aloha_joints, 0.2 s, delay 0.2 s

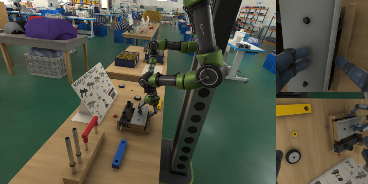R joints -3 -39 129 -3 -94 -88, 200 -139 216, -5 60 -80, 3 80 60, 126, tips 0 -75 146, 12 74 147, -12 74 147. L joints -28 -33 106 12 -96 27, 192 152 83, 25 0 -97, -97 0 -25, 42, tips 0 31 145, 12 -29 145, -12 -29 145. Torso joints 767. Base. Camera 137 957 685, 12 -87 -49, -98 -18 7
[-0.496, -0.574, 1.845, 0.205, -1.668, 0.476, 0.34, 0.000, 0.031, 0.145, 0.012, -0.029, 0.145, -0.012, -0.029, 0.145, -0.047, -0.678, 2.253, -0.055, -1.640, -1.530, 1.00, 0.000, -0.075, 0.146, 0.012, 0.074, 0.147, -0.012, 0.074, 0.147, 0.767, 0.000, 0.000, 0.000]

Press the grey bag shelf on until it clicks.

[-0.467, -0.542, 1.797, 0.209, -1.703, 0.447, 0.36, 0.000, 0.030, 0.145, 0.012, -0.031, 0.149, -0.012, -0.031, 0.149, -0.095, -0.671, 2.240, -0.076, -1.640, -1.482, 0.98, 0.000, -0.067, 0.146, 0.012, 0.066, 0.147, -0.012, 0.066, 0.147, 0.765, 0.000, 0.000, 0.000]
